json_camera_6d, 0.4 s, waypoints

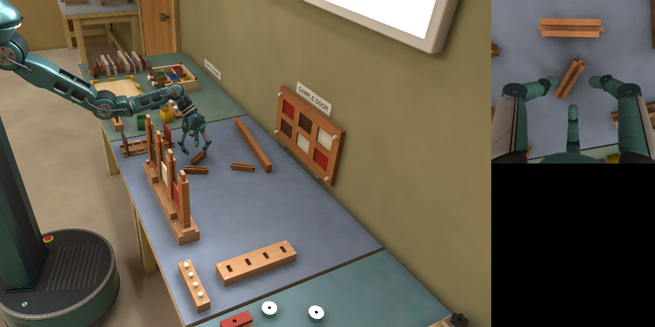R -202 -60 1627, 1 84 55, -88 -25 40, 59, tips 0 -37 152, 33 19 152, -33 19 152. Base. Camera 939, 4 -82 -57
{"arm": {"position": [-0.202, -0.060, 1.627], "rotation": [-0.470, 0.485, -0.738, -0.883, -0.250, 0.398], "gripper": 0.059, "thumb": [0.000, -0.037, 0.152], "index": [0.033, 0.019, 0.152], "middle": [-0.033, 0.019, 0.152]}, "base": [0.000, 0.000, 0.000]}

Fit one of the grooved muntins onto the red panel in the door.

{"arm": {"position": [-0.203, -0.033, 1.646], "rotation": [-0.469, 0.485, -0.738, -0.883, -0.250, 0.397], "gripper": 0.058, "thumb": [0.000, -0.037, 0.152], "index": [0.032, 0.019, 0.152], "middle": [-0.033, 0.020, 0.152]}, "base": [0.000, 0.000, 0.000]}
